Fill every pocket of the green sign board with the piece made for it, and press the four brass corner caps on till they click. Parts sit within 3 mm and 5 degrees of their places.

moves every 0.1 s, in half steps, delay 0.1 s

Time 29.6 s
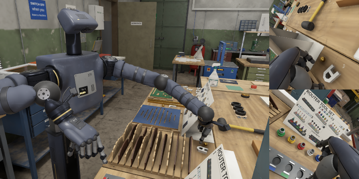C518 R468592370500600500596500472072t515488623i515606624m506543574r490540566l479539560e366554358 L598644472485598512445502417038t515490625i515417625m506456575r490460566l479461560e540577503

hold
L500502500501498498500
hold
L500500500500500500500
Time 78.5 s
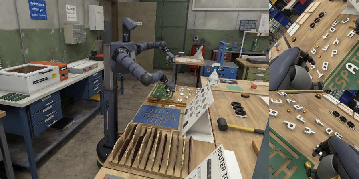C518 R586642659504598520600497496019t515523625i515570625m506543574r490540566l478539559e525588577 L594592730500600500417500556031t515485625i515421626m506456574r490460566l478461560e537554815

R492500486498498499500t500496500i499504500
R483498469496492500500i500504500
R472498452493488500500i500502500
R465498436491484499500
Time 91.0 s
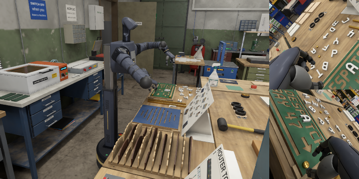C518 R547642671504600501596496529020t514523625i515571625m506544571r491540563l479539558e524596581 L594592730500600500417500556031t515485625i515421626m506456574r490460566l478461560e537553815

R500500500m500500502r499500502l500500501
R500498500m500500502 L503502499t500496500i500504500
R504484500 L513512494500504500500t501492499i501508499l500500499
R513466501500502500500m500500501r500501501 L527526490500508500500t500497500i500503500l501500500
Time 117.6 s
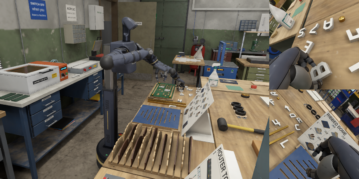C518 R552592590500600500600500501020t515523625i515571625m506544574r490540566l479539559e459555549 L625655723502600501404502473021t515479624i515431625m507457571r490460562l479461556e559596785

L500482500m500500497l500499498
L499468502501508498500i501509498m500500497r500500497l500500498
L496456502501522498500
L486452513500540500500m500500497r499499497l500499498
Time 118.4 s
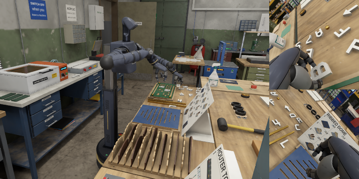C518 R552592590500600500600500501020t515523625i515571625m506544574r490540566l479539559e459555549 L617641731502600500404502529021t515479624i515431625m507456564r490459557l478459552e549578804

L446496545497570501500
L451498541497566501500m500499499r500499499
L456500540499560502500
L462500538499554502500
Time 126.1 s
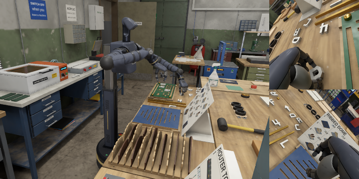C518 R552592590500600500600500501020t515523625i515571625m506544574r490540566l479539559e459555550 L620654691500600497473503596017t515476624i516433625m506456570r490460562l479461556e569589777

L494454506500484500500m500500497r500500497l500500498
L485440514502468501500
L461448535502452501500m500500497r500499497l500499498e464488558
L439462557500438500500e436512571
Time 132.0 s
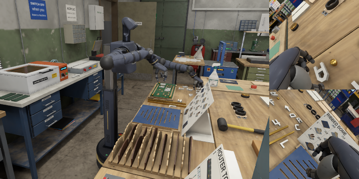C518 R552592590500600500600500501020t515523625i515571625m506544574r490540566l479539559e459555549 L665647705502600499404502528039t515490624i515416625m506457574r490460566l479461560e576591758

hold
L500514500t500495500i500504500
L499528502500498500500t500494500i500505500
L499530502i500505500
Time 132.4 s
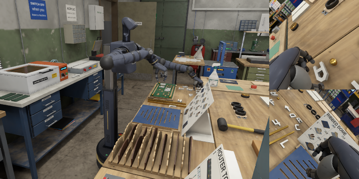C518 R552592590500600500600500501020t515523625i515571625m506544574r490540566l479539559e459555549 L665650705502600500404502528035t515488624i515419625m506457574r490460566l479461560e575592758

L500524500t500496500i500505500
L500518500t500497500i500505500
L500514500t500497500i500505500
L500508500t500497500i500505500
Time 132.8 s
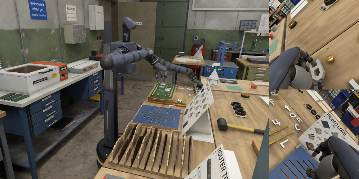C518 R552592590500600500600500501020t515523625i515571625m506544574r490540566l479539559e459555549 L665655705502600500404502527026t515482624i515426625m506457574r490460566l479461560e575594756

L500504500t500497500i500505500
Lt500496500i500505500
Lt500500501i500501500
Lt500497500i500504499
Lt500493499i501509498m500500497r500500497l500500497
Lt501492498l501500497
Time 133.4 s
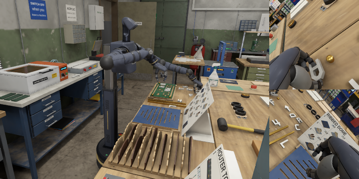C518 R552592590500600500600500501020t515523625i515571625m506544574r490540566l479539559e459555549 L666655705502600500404502527022t515480624i515430625m506457573r490460565l479461559e575594756

Lt501491498i501509498m500500497r500500497
L500488500m500500497r500500497l501499498
L497474501500502500500t500491499m500500497r500500497l500500498
L496458502498516499500m500500497r500500497l500500498
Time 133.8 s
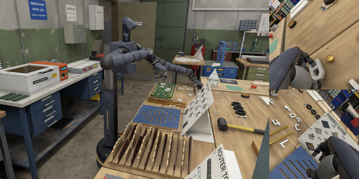C518 R553592590500600500600500501020t515523625i515571625m506544574r490540566l479539559e459555549 L665653705502600499404502528021t515480624i515430625m506457569r490460561l479460555e575593757

L489448507500534500500m500500497r500500497l500500498
L467448518500554500500
L444456530499570502500m500500497r500499498l500499498
L430472538499578502500e476484574
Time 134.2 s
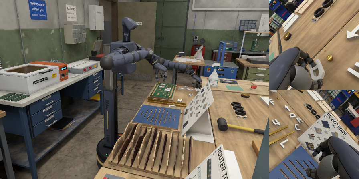C518 R553592590500600500600500501020t515523625i515571625m506544574r490540566l479539559e459555549 L658643709502600499421502561021t515480624i515430625m506457565r491460558l479460553e573590768

L424486539499580502500
L420498539499580502500m500499498r499499499l500499499
L421500537497580501500
L422500538499580502500
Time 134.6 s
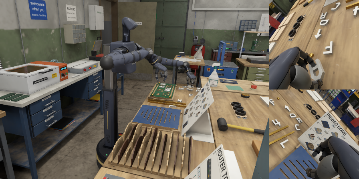C518 R552592590500600500600500501020t515523625i515571625m506544574r490540566l479539559e459555549 L642641717501600498468502595022t515480624i515430625m506456563r490459557l478459552e567589780

L421500540499582502500m500499500r500499499
L420500539499582502500
L420500539501580503500
L420502539501580503500e496490511
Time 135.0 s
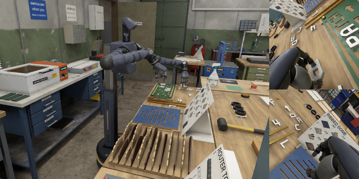C518 R552592590500600500600500501020t515523625i515571625m506544574r490540566l479539559e459555550 L625641725500600497528502596022t515480624i515430625m506455563r490458556l478458551e565588783

L420502539501580503500e495488513
L421500540501580503500
L421500537501580503500
L420502539502580501500
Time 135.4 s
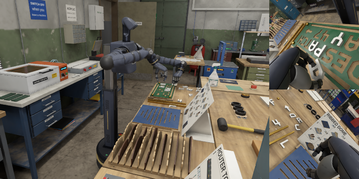C518 R552592590500600500600500501020t515523625i515571625m506544574r490540566l479539559e459555549 L608641734499600498577502564022t515480624i515430625m506455563r490458556l478458551e563586787

L420502539502580501500
L421504540502580501500e489484524
L422508538501578503500e492470526
L432514535501570503500e494470522
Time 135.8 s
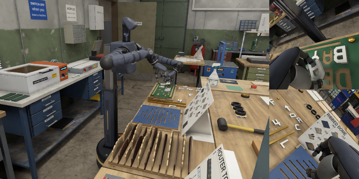C518 R552592590500600500600500501020t515523625i515571625m506544574r490540566l479539559e459555549 L591641742498600499600502509022t515480624i515430625m506455563r490458556l478458551e560582793

L446520526502558501500e495482513
L467522518502544501500e498496503
L483522509502530501500
L494514503502514501500
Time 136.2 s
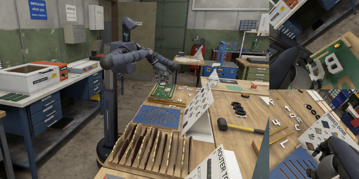C518 R552592590500600500600500501020t515523625i515571625m506544574r490540566l479539559e459555549 L582646746498600500597502475022t515480624i515430625m506455563r490458556l478458551e560581794

hold
hold
L498504499
L497508498501498498500
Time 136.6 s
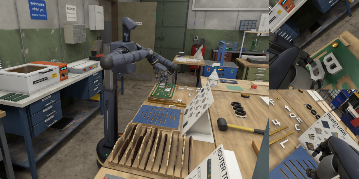C518 R552592590500600500600500501020t515523625i515571625m506544574r490540566l479539559e459555549 L582647746498600501596502474022t515480624i515430625m506455563r490458556l478458551e560581794

L497510498
L498512499
L500512500
L500508500
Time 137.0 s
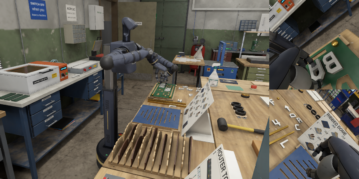C518 R552592590500600500600500501020t515523625i515571625m506544574r490540566l479539559e459555549 L582649746498600501597502474022t515480624i515430625m506455563r490458556l478458551e560582794

L500504500
hold
L499502502
hold
L500500500
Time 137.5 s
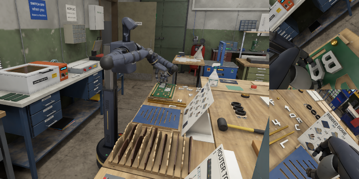C518 R552592590500600500600500501020t515523625i515571625m506544574r490540566l479539559e459555549 L582650746498600501597502474022t515480624i515430625m506455563r490458556l478458551e559582794

hold
Lt501493499i500506499r500499500
Lt500498500i500502500
L500502500t500501500i500499500r500501500
Lt500502500i501498500r500501500
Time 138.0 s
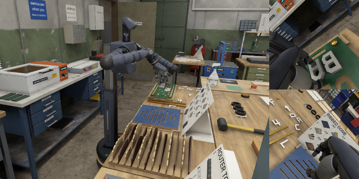C518 R552592590500600500600500501020t515523625i515571625m506544574r490540566l479539559e459555549 L582650746498600501597502474023t515480624i515429625m506455563r490458556l478458551e559582794

L500498500t500504500i501497500
L500486500t500505500i500496500
L500474500t500505500i500494500m500501505r500501504l500501501
L500466500t500502500m500501506l501502505
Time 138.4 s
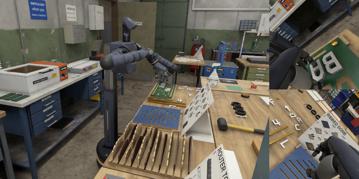C518 R553592590500600500600500501020t515523625i515571625m506544574r490540566l479539559e459555549 L582648746499600501597502474029t515484624i515425625m506455563r490459557l478458551e559582794

L500466500m500500506r500501507l500501504e503480506
L500478500m500500506e504480505
Lm500501505r500500504l500500502e501492503
hold
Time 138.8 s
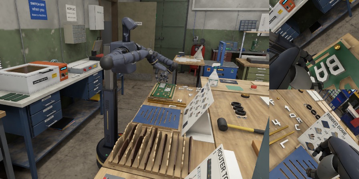C518 R552592590500600500600500501020t515523625i515571625m506544574r490540566l479539559e459555549 L582642746499600501597502474032t515486624i516421625m506456572r490460564l478460556e560578795

Lm500500502r500500502l500500502
L501500498500498500500t500496500i499504500l501501503
L514500492500486500500t501491499i500508499m500500499r499500500l501501502
L529500482500468500500t500497500i500503500m500500501r499500500
L547500470500450500500t501491499i501509499m500500499r500500499
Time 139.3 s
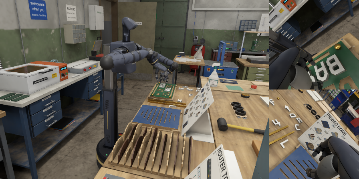C518 R552592590500600500600500501020t515523625i515571625m506544574r490540566l479539559e459555549 L584643745498600501598502482023t515480624i515427625m506457574r490460566l479461559e561579794

L560498461500438500500t500502500i500498500m500500501r501500500
L569498457500428500500
L573498454500422500500
L575498453498420499500
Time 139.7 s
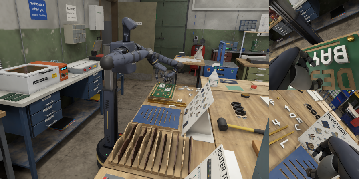C518 R553592590500600500600500501020t515523625i515571625m506544574r490540566l479539559e459555549 L597642736497600500595502531024t515480624i515426625m506457574r491460566l479461559e565582787

L576498452499418497500e513504482
L576500452499418497500e511502485
L575498451498420499500e507504488
L574498452498420499500e503506490
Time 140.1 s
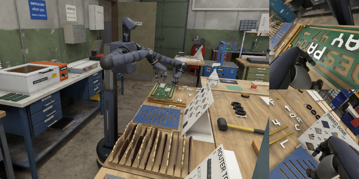C518 R552592590500600500600500501020t515523625i515571625m506544574r490540566l479539559e459555549 L614642725498600499560502580025t515481624i515425625m506457575r491460566l479461559e568583783

L575498451499418497500e502504492
L575500453499418497500
L575498453499418497500
L575498451499418497500
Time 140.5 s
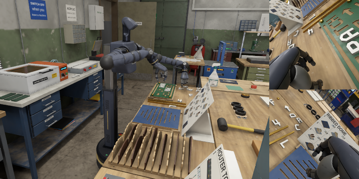C518 R552592590500600500600500501020t515523625i515571625m506544574r490540566l479539559e459555549 L630642715498600498503502600025t515481624i515425625m506457575r491460566l479461559e569584780

L576498449499420497500
L575498451500420496500
L575498451500418496500e526488462
L574500448500418496500
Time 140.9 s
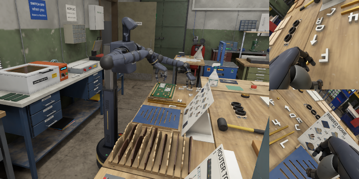C518 R552592590500600500600500501020t515523625i515571625m506544574r490540566l479539559e459555549 L647642705500600497445502584025t515481624i515425625m506457575r491460566l479461559e574583773

L573504450500420496500
L568512454500426496500
L559520462502434497500
L537526475502448497500
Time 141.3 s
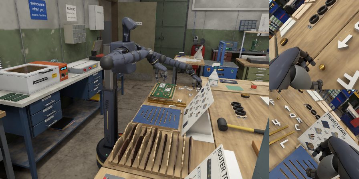C518 R552592590500600500600500501020t515523625i515571625m506544574r490540566l479539559e459555550 L662644694502600498409503541025t515481624i515425625m506457575r491460566l479461559e579584756

L519528488502462497500
L506518497501480498500
hold
hold
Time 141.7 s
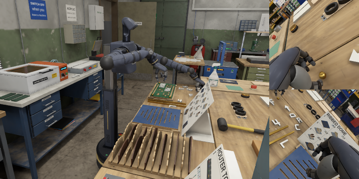C518 R552592590500600500600500501020t515523625i515571625m506544574r490540566l479539559e459555549 L666648692503600499402504518025t515481624i515425625m506457575r491460566l479461559e580586749

hold
L498516499t500496500i500503500
L498530499
L498532499t500496500i500503500
